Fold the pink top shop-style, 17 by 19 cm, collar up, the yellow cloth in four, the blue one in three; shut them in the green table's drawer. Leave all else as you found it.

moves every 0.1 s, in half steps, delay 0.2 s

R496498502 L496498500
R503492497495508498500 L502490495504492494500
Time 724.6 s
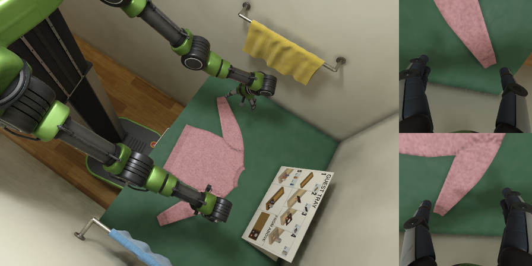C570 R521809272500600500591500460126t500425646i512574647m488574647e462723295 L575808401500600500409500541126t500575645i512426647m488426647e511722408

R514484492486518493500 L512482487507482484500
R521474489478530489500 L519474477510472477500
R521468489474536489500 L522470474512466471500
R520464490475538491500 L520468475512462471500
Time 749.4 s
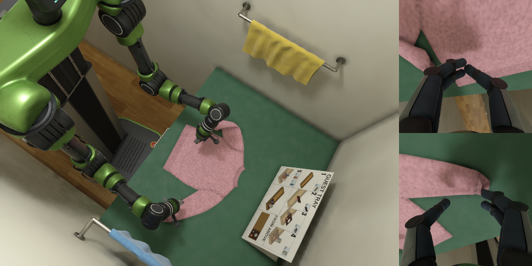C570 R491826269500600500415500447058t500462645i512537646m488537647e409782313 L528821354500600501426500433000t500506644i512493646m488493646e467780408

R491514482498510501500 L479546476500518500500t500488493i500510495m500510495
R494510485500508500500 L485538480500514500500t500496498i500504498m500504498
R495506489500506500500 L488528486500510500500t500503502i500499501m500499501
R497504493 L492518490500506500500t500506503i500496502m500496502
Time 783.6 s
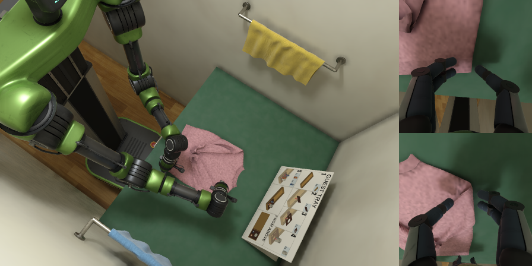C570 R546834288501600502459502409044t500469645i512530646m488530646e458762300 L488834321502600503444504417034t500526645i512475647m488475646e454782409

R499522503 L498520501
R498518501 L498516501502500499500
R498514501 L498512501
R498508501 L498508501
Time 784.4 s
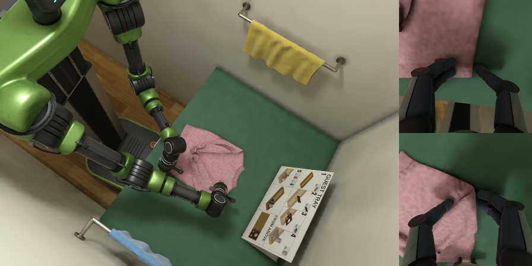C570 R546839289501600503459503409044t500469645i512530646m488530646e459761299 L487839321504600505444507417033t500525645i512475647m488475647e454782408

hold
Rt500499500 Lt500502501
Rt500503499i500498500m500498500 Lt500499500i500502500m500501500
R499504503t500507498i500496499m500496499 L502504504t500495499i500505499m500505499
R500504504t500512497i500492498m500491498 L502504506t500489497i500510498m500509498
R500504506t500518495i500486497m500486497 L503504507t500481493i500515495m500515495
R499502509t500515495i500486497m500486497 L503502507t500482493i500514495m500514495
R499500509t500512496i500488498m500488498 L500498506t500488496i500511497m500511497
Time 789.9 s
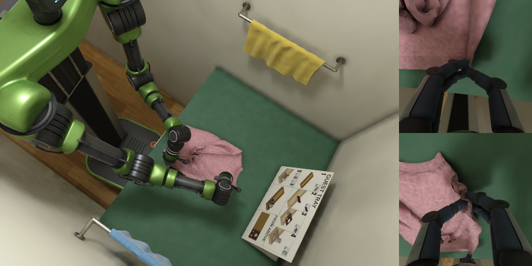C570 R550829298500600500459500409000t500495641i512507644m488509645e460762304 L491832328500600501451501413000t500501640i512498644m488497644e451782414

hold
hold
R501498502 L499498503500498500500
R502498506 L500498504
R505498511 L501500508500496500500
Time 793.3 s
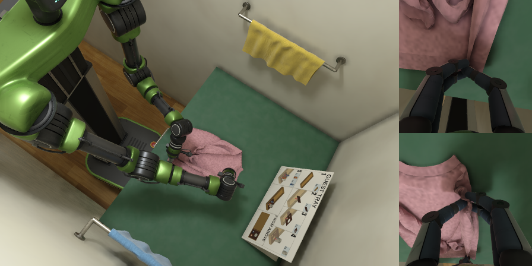C570 R555834303500600500459500409000t500495641i512507644m488509645e465757305 L494837336500600500459500409000t500501640i512498644m488497644e447783420

Rt500509496i500492497m500489496 L500500506t500492496i500507496m500507496
R499502503t500497502i500502501m500500499 L500500506t500504502i500497501m500497501
R500500504t500488504i500509502m500507502 L501500508t500513505i500489503m500489503
R500498506t500487504i500510502m500508502 L501498508
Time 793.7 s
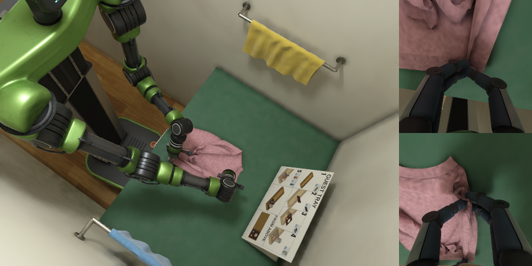C570 R555836302500600500459500409000t500495641i512507644m488509645e466756305 L495837337500600500459500409000t500502641i512497644m488497644e447783421

R500498506t500484503i500512502m500512502 L502498510t500513503i500488502m500489502
R500498506t500493501i500506501m500505501 L502498510t500506501i500494501m500495501
R500498506t500494500i500507500m500506500 L502500510t500507500i500492500m500493500
R500498506i500504500 L501500508t500504500i500496500m500496500
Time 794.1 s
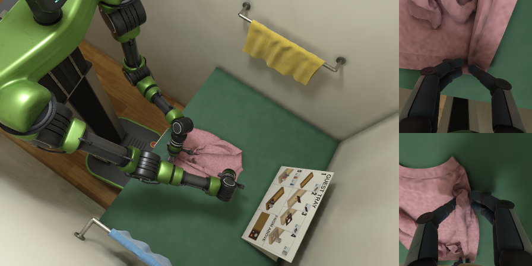C570 R555836303500600500459500409022t500480646i512518646m488519647e467756305 L495837339500600500459500409012t500515645i512486647m488486646e446783421

R500498506t500495500i500506500m500506500 L501500508t500507500i500493500m500493500
R500496506 L503498507
R500492504 L504498509
R500488504 L503498512t500501500
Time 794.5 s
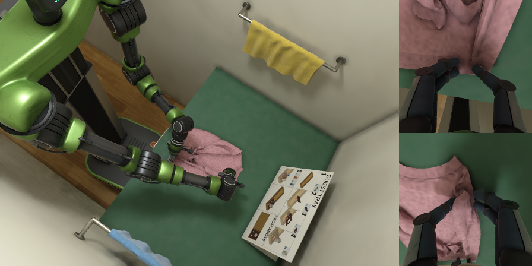C570 R556836304500600500459500409032t500475645i512524647m488524647e467756305 L496837340500600500459500409025t500522645i512480647m488480647e446783422

R499478503 L506496519
R500466504 L507492523
R498458505 L510488524
R498452505 L509482522
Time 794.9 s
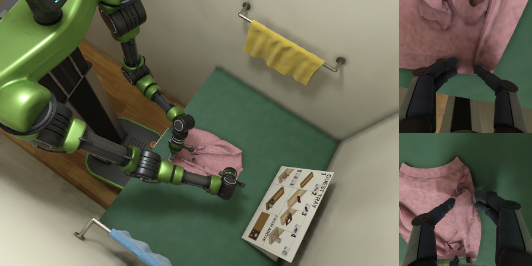C570 R556834304500600500459500409035t500473646i512526647m488526647e467756305 L497837342500600500459500409030t500524645i512477647m488478647e445783422

R498450505 L506476521
R500448504 L505470517
R499450503 L503464514
R499456503 L504462509
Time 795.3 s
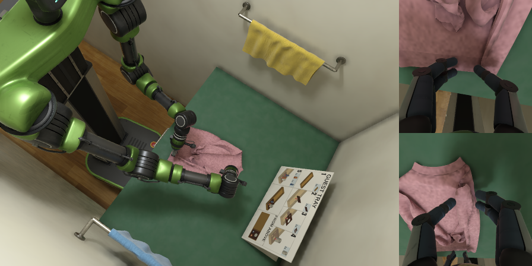C570 R556826305501600500459500409035t500473646i512526647m488526647e465758306 L498834346500600499459500409030t500524645i512477647m488477647e444783423

R499466503 L500468506
R498476501 L499476503
R498486501 L499486503
hold
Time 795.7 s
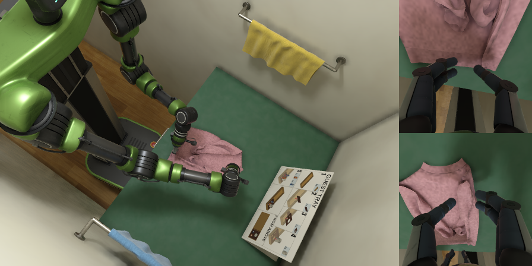C570 R556820305500600500459500409035t500473646i512526647m488526647e464759306 L499829347500600499459500409030t500524645i512477647m488477647e444783423

R498496501
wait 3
R494498500t500499500i500501500m500501500 L500498506t500505500i500495500m500495500
R487498499 L503498514t500504500i500496500m500496500
R476500499 L511496528t500506500i500494500m500493500
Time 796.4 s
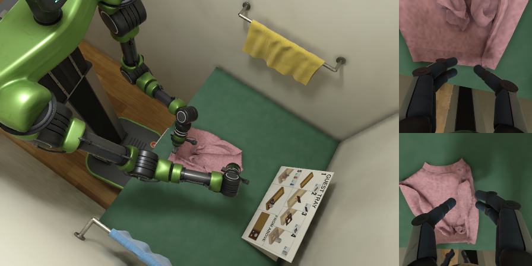C570 R556819305500600500459500409035t500473646i512526647m488526647e464759307 L499827348500600500459500409030t500524645i512477647m488477647e444783423

R463500500 L519494542t500504500
R451500501 L530494559
R438502502 L542492571
R427502506 L551492578
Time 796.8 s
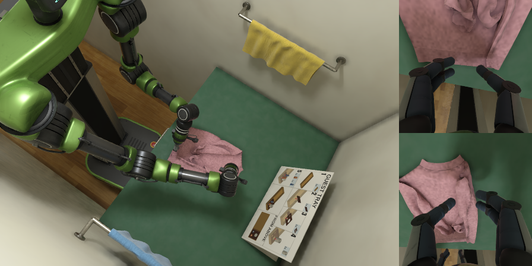C570 R554819305500600500459500409037t500473646i512527647m488527647e461761307 L501827351500600500459500409041t500530646i512472647m488471647e443783424

R420504511 L559490582
R416504517 L565490575
R415504519 L567492568
R417504523 L566494557
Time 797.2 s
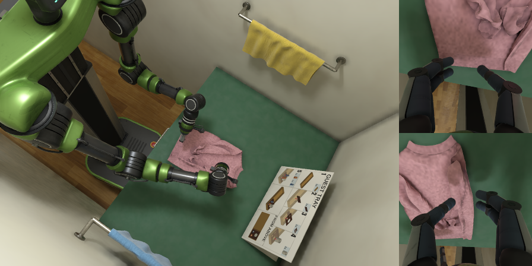C570 R543819306501600500459500409037t500473646i512527647m488527647e451769309 L509826363500600499459499409044t500531646i512470647m488470647e442783423

R418506527 L566494546
R420506531 L564496536
R421506534 L564496526
R424506542 L571498514
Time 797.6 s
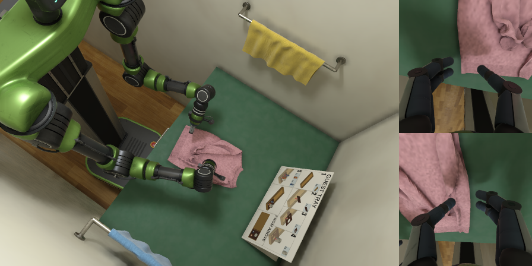C570 R529820310501600500459500409037t500473646i512527647m488527647e438776312 L521825374500600499459499409044t500531646i512470647m488470647e448783420

R423508551500498500500 L579498502
R425508561 L590498493
R427510571501496502500 L598498486
R435510578 L600498481
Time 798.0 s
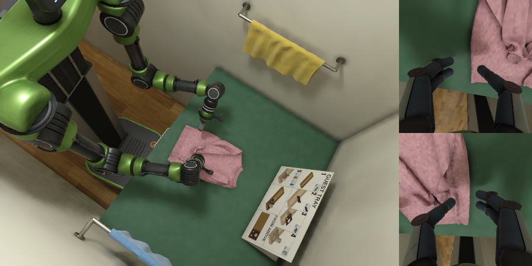C570 R517821316501600500459500409037t500473646i512527647m488527647e425780315 L532824377500600499459499409044t500531646i512470647m488470647e458782417

R445510583501496502500 L599498477
R459510584 L592498471
R470510581500498500500 L583498464
R487510574500498500500 L569502452
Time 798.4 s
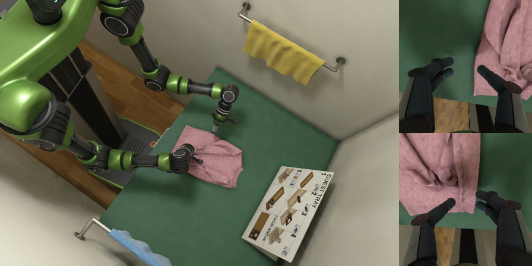C570 R506823329500600500461500408037t500473646i512527647m488527647e414782318 L549824374500600500459500409044t500531646i512470647m488470647e473779413

R502512568 L560506441
R512512566502496499500 L547510431
R519514568 L537512427
R523514573 L528512430
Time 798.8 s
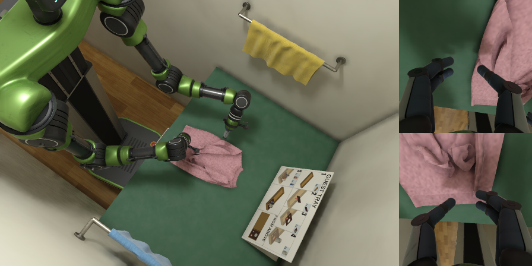C570 R503825340500600499462499407037t500473646i512527647m488527647e411782320 L561825368500600500459500409044t500531646i512470647m488470647e486773408

R525514578500498500500 L518510439
R527514582 L512506454
R530514583500498500500 L505504470
R527514577 L502500484500500500500
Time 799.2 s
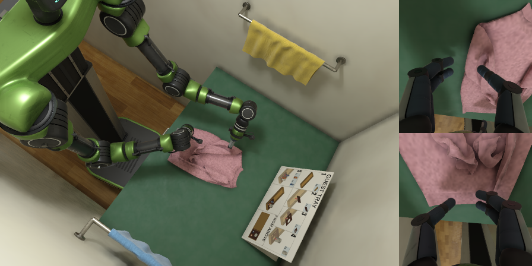C570 R507827352500600500464500407037t500473646i512527647m488527647e416782322 L567827356500600500459500409044t500531646i512470647m488470647e494768402

R527512571502498499500 L499500492
R522510560501498497500
R518508549
R512504534
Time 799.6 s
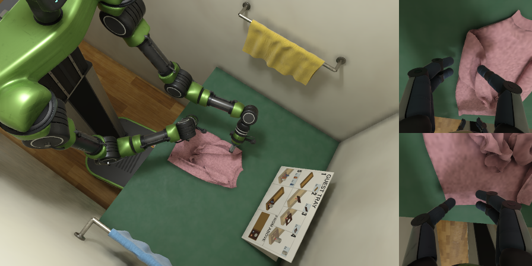C570 R512830366499600499465499406037t500473646i512527647m488527647e424780325 L568828351500600500459500409044t500531646i512470647m488470647e496767400

R507502523
hold
R502500504
hold
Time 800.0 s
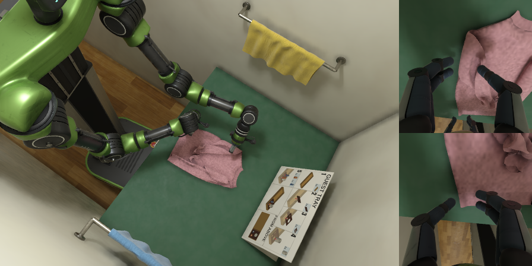C570 R515831373500600500465500406037t500473646i512527647m488527647e427779328 L568828351500600500459500409044t500531646i512470647m488470647e496767400

R498500501500498500500
hold
hold
R497498499
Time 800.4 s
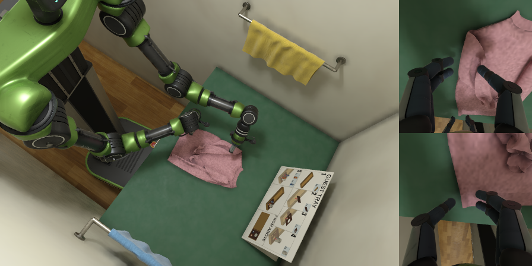C570 R515831374500600500466500406037t500473646i512527647m488527647e428779328 L568828351500600500459500409044t500531646i512470647m488470647e496767400

hold
L497496499
hold
hold
L497498499
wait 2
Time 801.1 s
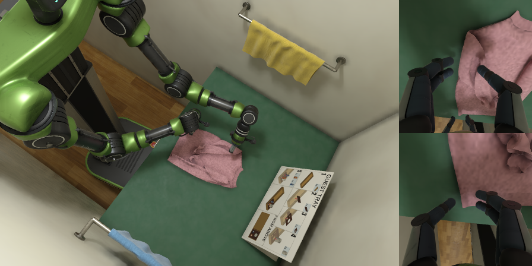C570 R515831374500600500466500406037t500473646i512527647m488527647e428779328 L568828351500600500459500409044t500531646i512470647m488470647e496767400

R497500499 L497500499
R497504499 L498504496498498501500
R495508498498500501500 L500510494
R492512497496500502500 L499514492496496502500
R492518497494498502500 L500522489494496502500
R492522497494498502500 L500528489492494501500
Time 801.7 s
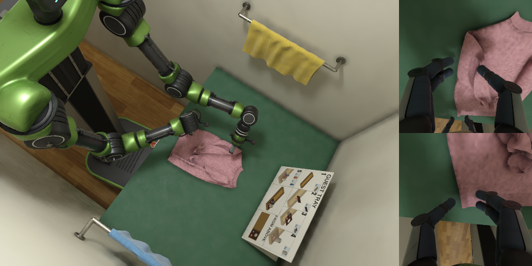C570 R515832374500600499466499406037t500473646i512527647m488527647e428779328 L569829350499600499460499408044t500531646i512470647m488470647e496767400

R495524498494498500500 L499532492493494503500
R495524498 L498534494493494503500
R496522500 L498532496
R497520499498498501500 L497528497
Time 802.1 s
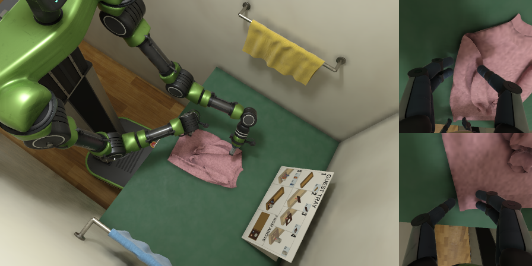C570 R514836373499600496467496406037t500473646i512527647m488527647e428779329 L569834349498600495463495407044t500531646i512470647m488470647e497766400

R497516499 L497520497
R498510501500500500500 L497512499
R497508499
Rt500500501i500499500m500499500 Lt500499500i500501500m500501500
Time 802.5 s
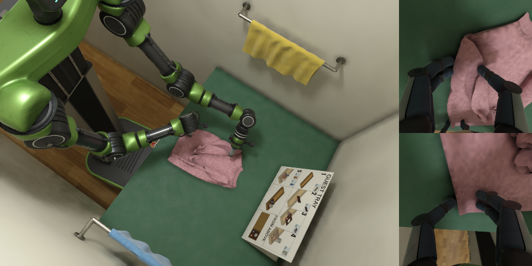C570 R514839373498600495468495405037t500473645i512527647m488527647e428779329 L569838348497600494464493407044t500531646i512470647m488470647e498765399

Rt500503499i500497499m500496499 L499502498t500495499i500504499m500504499
R496506495t500507498i500493498m500492498 L498502496t500490497i500508498m500507498
R495508493t500515496i500488497m500487497 Lt500484495i500514497m500513497
R494506491t500516495i500488497m500487496 L496500495t500479492i500518495m500517495
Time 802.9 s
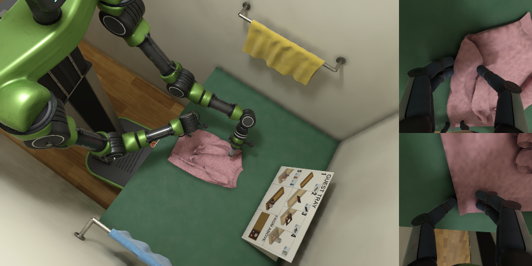C570 R514839373499600496467496406035t500474645i512526647m488526647e428779329 L569839348497600494464493407042t500530645i512471647m488471647e498765399

R495504493t500520492i500484495m500483494 L496498495t500483494i500515496m500514496
R496502495t500515494i500485496m500484496 L496496495t500491498i500509498m500509498
Rt500508498i500490498m500490498 L496496495t500500502i500502501m500502501
R496498495t500502501i500495500m500495500 Lt500504504i500499502m500499502
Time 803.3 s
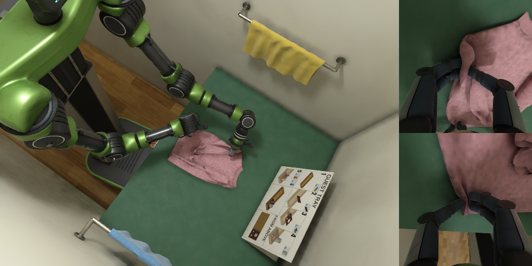C570 R514840372498600495467495406006t500490640i512514643m488513643e428779328 L569839347497600494464493407005t500509638i512488642m488487642e498765399

R496500495t500500502i500497500m500497500 L496498495t500506504i500497502m500497503
R496500495t500499502i500499501m500499501 Lt500508504i500494503m500495503
R496500495t500498502i500500501m500500501 L496498495t500509504i500493503m500494503
R495500493t500500501i500500501m500500501 L496498495t500505503i500496502m500497502
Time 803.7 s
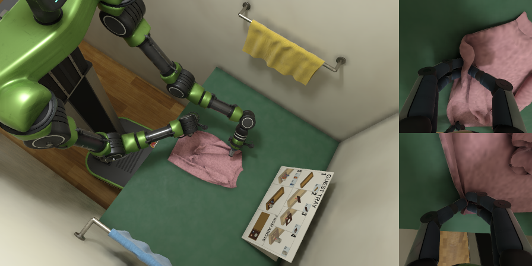C570 R514840372499600495467495406000t500494640i512508643m488508643e428779328 L568839347497600494464493407008t500512642i512488644m488487644e498765399

Ri500499500m500499500 L496498495t500503502
R497502493t500503500i500498500m500498500 L496500495t500500501i500502500m500501501
Rt500508497i500495498m500495498 L496500495t500495498i500505498m500505498
R497502493t500510495i500493497m500493497 L496500495t500488495i500510496m500510496
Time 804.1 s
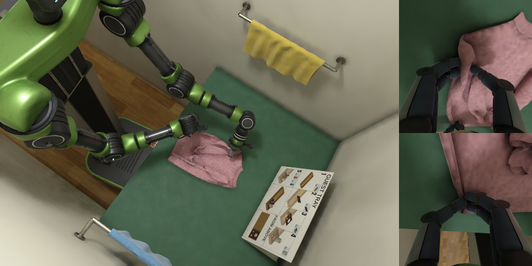C570 R513840371499600495467495406000t500492642i512508644m488507644e427779328 L568839346497600494464493407017t500517645i512483647m488483647e498765399

R497502493t500515492i500489495m500489495 L495500493t500481491i500515494m500516494
R495502493t500515492i500488495m500488495 Lt500482491i500514494m500515494
Rt500515492m500488495 L496498495t500486493i500513495m500513495
R496502495t500516492 L496498495t500486493
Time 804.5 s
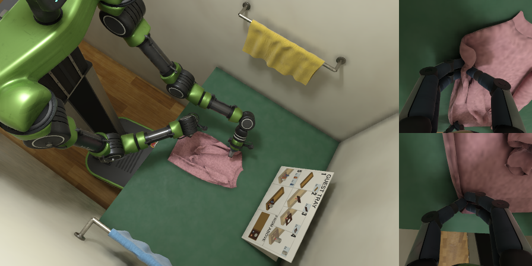C570 R513840371499600495467495406000t500494641i512506643m488506643e427779328 L568839345497600494464493407000t500507641i512491643m488492644e498765398

Ri500488495m500488495 L496500495m500512495
L496500495t500486493i500513495
Rt500516491m500487494 Lt500485493m500512495
Rt500517491i500488494
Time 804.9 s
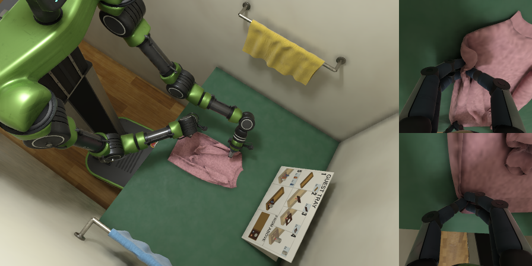C570 R513840370499600495467495406000t500494642i512506644m488505644e427779328 L568839345497600494464493407000t500506641i512492644m488493644e498765398

Lt500485492m500513494
Lt500485492i500514494
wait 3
R497500497 L497496499
R497498497 L497494499
R496494495 L497490497
R496488495 L497486497
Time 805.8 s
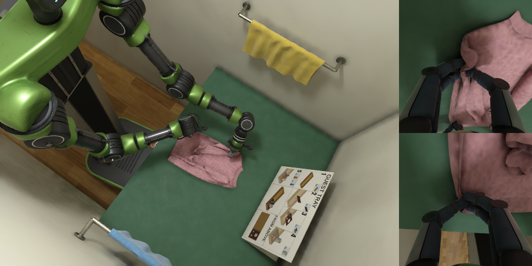C570 R513840370499600495467495406000t500494642i512505644m488505644e427779327 L567839344497600494464493407000t500506641i512492644m488492644e498765398

R496482495 L496482495
R495478493 L496478495
R494476491502500499500 L494476491
R493476488502502499500 L494474490502500499500
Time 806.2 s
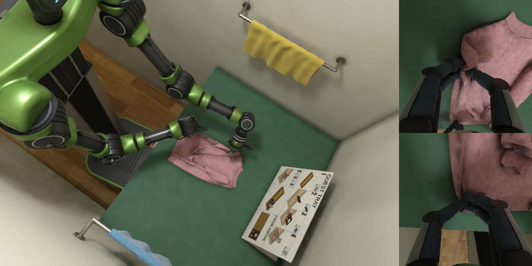C570 R513838369499600495467495406000t500495642i512505644m488505644e426779327 L567837344497600494464493407000t500506641i512492644m488493644e497765398

R491478482504502498500 L491474484506500498500
R487480479506504498500 L491476482506502498500
R486482477506504498500 L489478479507502497500
R486484477506504498500 L488480477507502497500
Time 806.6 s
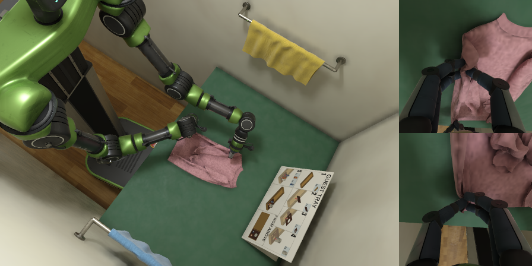C570 R512834367499600496467496406000t500495642i512505644m488505644e425780326 L566833342498600495464495407000t500506641i512492644m488493644e496766397

R486490477504504498500 L488484475
R486496477502504499500 L488490477506502498500
R486500477500504500500 L488496477
R486504477500504500500 L490500476502502499500
